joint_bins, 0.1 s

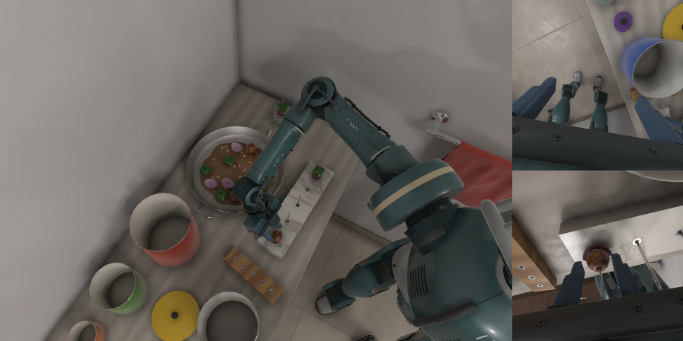R joints 28 85 -53 112 -78 73 -103, 287 -353 70, -23 35 -91, -85 -53 1, 39. L joints 98 9 -82 76 96 -101 69, 480 -11 302, 0 0 -100, 0 -100 0, 110. Torso joints 479. Base. Camera 474 -89 1083, -20 -41 -89, -91 42 1

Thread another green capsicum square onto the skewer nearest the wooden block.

131 131 131 124 132 135 124 90 128 128 128 128 128 128 128 255 128 128 128 128
